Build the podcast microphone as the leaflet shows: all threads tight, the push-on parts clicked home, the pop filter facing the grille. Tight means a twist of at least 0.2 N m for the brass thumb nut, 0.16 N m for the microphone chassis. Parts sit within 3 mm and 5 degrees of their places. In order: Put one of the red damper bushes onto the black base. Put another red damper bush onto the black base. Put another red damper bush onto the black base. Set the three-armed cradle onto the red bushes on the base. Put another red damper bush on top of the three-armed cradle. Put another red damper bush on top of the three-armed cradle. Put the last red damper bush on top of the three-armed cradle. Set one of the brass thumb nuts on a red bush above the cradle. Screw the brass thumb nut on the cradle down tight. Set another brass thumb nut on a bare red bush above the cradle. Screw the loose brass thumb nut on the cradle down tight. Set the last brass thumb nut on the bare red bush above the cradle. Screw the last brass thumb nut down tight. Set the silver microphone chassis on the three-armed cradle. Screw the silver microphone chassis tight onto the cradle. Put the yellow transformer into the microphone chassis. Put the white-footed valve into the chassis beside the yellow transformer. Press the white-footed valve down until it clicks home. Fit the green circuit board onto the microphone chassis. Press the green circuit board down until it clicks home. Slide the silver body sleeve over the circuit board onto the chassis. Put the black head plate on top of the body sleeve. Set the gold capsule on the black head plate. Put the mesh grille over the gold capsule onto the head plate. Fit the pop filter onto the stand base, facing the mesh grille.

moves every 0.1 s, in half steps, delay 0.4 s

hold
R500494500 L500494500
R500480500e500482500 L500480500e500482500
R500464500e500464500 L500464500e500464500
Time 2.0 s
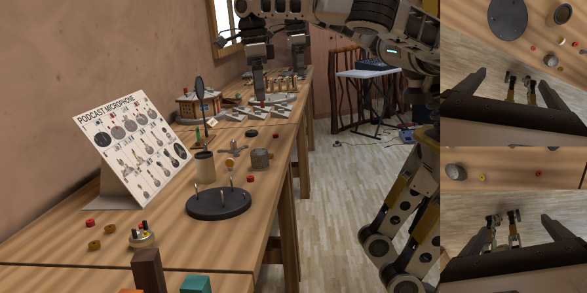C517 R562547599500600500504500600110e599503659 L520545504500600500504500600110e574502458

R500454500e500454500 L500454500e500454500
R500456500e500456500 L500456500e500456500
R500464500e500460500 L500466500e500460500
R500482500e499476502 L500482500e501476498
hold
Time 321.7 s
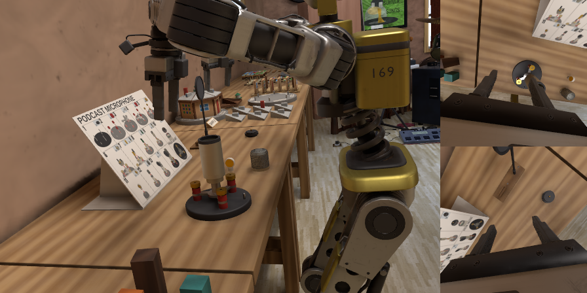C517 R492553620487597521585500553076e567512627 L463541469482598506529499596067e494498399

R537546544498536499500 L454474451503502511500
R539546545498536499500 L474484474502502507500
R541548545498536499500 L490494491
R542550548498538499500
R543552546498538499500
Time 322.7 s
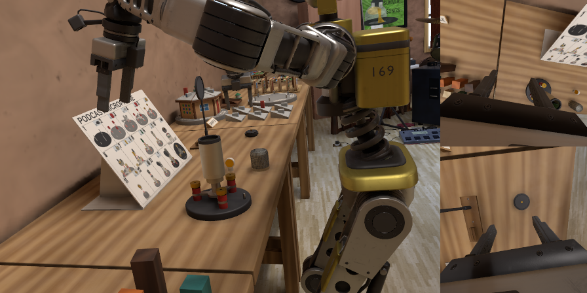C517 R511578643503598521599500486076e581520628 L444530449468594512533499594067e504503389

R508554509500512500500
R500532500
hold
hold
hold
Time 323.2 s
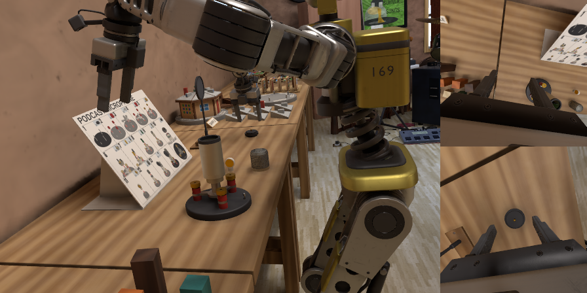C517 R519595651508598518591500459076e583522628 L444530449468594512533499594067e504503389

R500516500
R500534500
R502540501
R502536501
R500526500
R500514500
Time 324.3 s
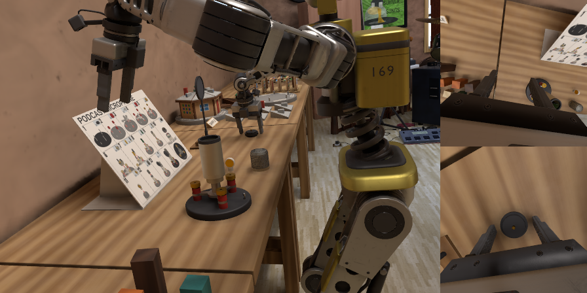C517 R519606651508598518591500459076e579524628 L444530449468594512533499594067e504503389

R500500500500500500460
R500500500500500500490
R500500500500500500490
R500500500500500500490
hold
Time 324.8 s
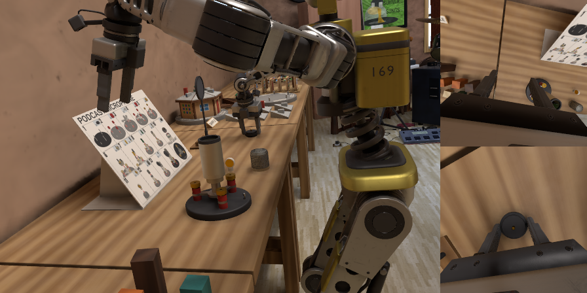C517 R519607651508598518591500459055e579524628 L444530449468594512533499594067e504503389

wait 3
R498472491500498500500
R494446477500492500500
R488438449500486500500
R483444422500478500500
R479450406500476500500
R478456402500476500500
R477462400500474500500
R478464398498474499500e468488501 Le500502500
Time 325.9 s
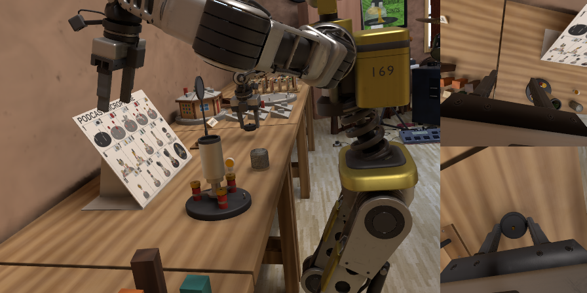C517 R518598645507598518593500464054e582523628 L444530449468594512533499594067e504503389

R478466398498476499500e456484502
R478466398500476500500
R478470396500474500500
R478470398498474499500
R478468398498476499500
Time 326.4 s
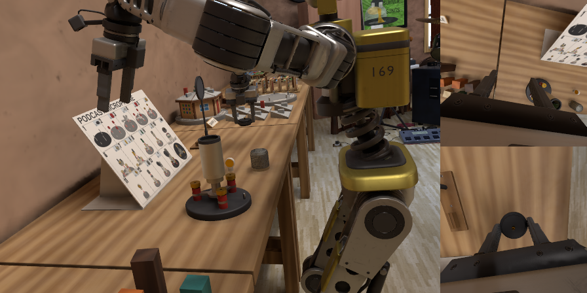C517 R512587619502598520599500487054e579521628 L444530449468594512533500594067e504503389

R478468398500476500500e416478482
R478468398500476500500e412470474
R478468398498476499500
R478468396498476499500
R478468396500476500500
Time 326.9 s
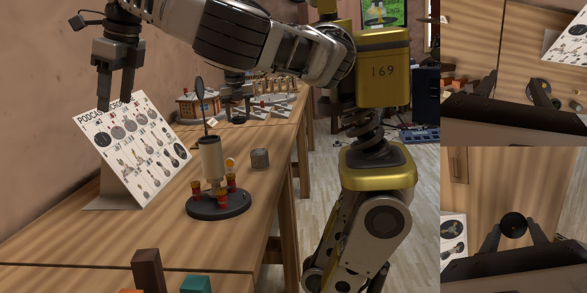C517 R506578591498598520599500510054e562518627 L444530449468594512533500594067e504503389

R476468397500476500500
R476468397500476500500
R478468398498476499500e424468424
R478468398498476499500e432470420
R478468396500476500500
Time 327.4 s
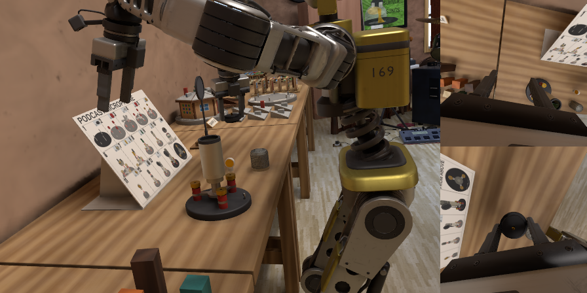C517 R500569564493598519595500532054e537510617 L444530449468594512533500594067e503503389

R478470396500476500500
R478470396498476501500
R478470396498476501500
R478472396499476502500
R476476395500474500500
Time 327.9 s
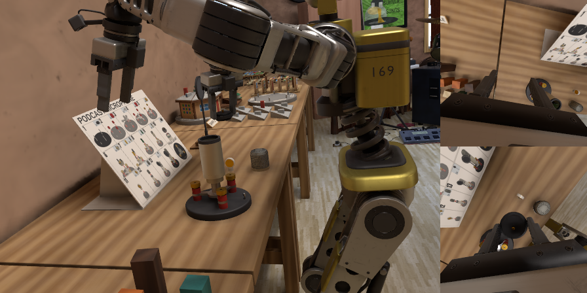C517 R494560536490598517585499553054e517503596 L444530449468594512533500594067e503503389

R476486395500472500500
R478498402499470502500
R484520433499476502500
R493536467498484499500
R496528491498492499500
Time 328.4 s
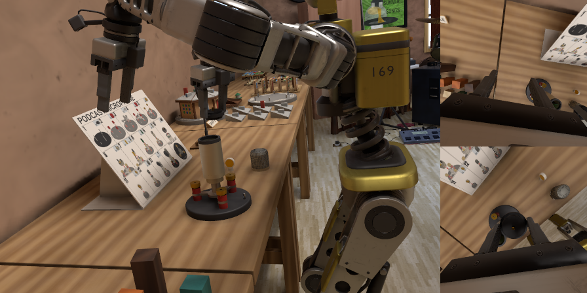C517 R488553507486598515571499571054e506499571 L444530449468594512533500594067e503503389

R498510499
hold
hold
R499510502
R499520504
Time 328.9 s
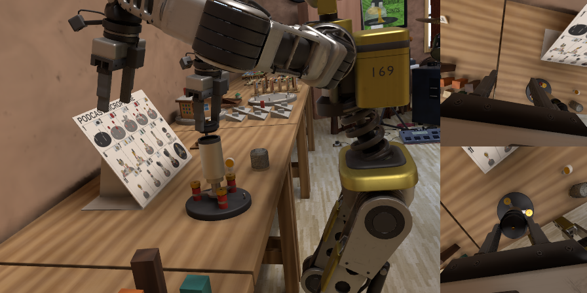C517 R485557492484598511557500582054e504502557 L444530449468594512533500594067e503503389

R499524502
R500518500
R500510500
R500504500
hold
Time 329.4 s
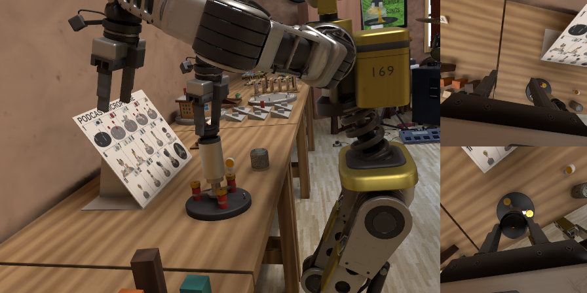C517 R485560492484598511557500582054e503503557 L444530449468594512533499594067e504503389

hold
hold
R500504500
R500508500
hold
hold
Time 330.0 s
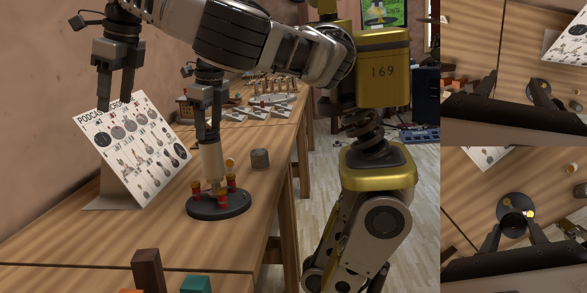C517 R485562492484598511557500582054e503505558 L444530449468594512533499594067e504503389

R500510500
R499516502
R499520502
R499524502
hold
R498520501
R499512502
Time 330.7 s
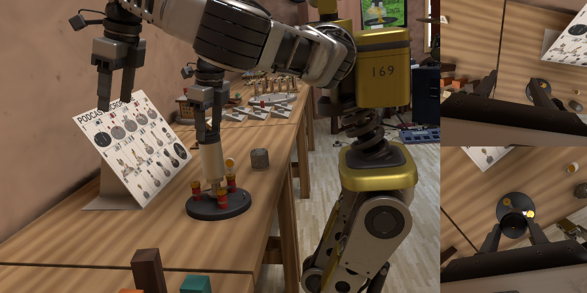C517 R485563492483598511557500582054e503505558 L444530449468594512533500594067e503503389

R499504502
R499502502
hold
hold
hold
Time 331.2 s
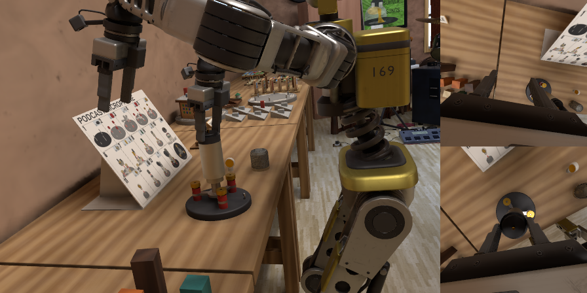C517 R485563492483598511557500582054e503505557 L444530449468594512533499594067e504503389

R499502502500500500512
hold
R500502500
hold
R501496498
R500476500
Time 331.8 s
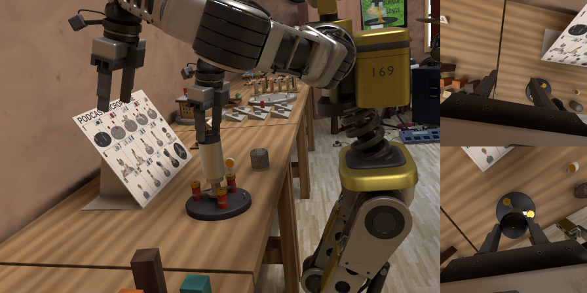C517 R485563492483598511557500582065e503505558 L444530449468594512533499594067e503503389

R499452504 L503502505500500500477
R499438516500494500500 L514514529499498498500
R501436534501488502500 L527530558496498493500
R501446563501484502500 L537540580496498491500
R500458587501482502500 L543544589496498491500e462478543
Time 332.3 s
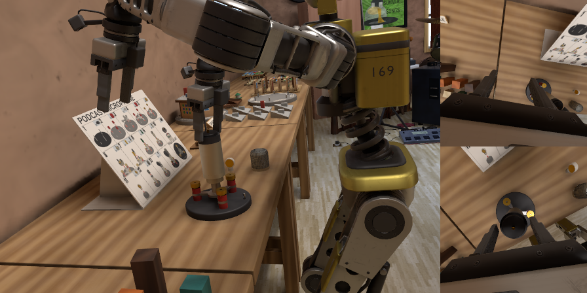C517 R485562492484598511557500582066e503504558 L444530449468594512533499594067e503503389

R500470600501480502500 L545546594498498491500e460474553
R501478602503482503500 L545546594498498493500
R500482602503484503500 L545548594498498493500
R500482602501484502500 L544548594498498491500
R501484604501482502500 L544546594498498491500e457488583
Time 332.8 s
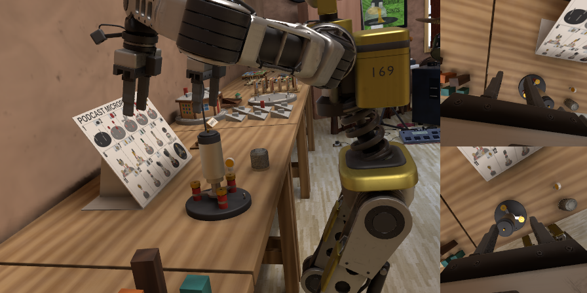C517 R485547505481598510547501588066e507498571 L451538464473596509531500595044e497500396

R501484602501482502500e563508585 L544546594498498493500e462490589
R501484602501484502500 L545546594498498493500e464496594
R500484602501484502500 L544546592500498492500e469504599
R501484602501482502500 L544546592498498491500
R501484602501480502500 L544546594498498491500
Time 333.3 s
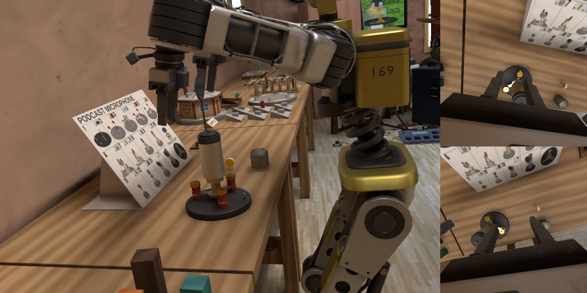C517 R485542530477597508534501594066e519499597 L462550487479598506529500596044e485495415

R501484602501482502500 L545546594500500492500
R501484602501482502500 L544546594500498494500
R502484601503480503500 L544546592498498493500
R501484602503480503500 L544548592498498491500
R501484602501480504500 L544552592498498491500e519534599
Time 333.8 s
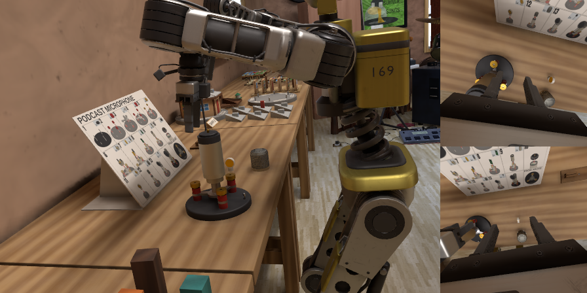C517 R485537560473596503515501599066e538504616 L475563515487599503527501596044e477497442

R503484599501482504500 L543556589498498493500
R503488588501484502500 L540562585500498494500
R501492569501486502500 L533566572500498494500
R500494537 L520566545499500496500
R500498513500498500500 L509558519501500498500
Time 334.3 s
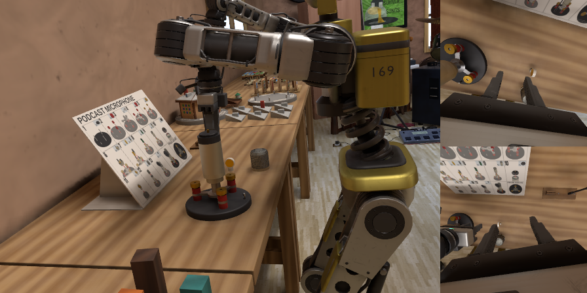C517 R486533588469595499498500600066e557510625 L487576540495600501525501597044e478505470

L501536502
L498512499
hold
hold
hold
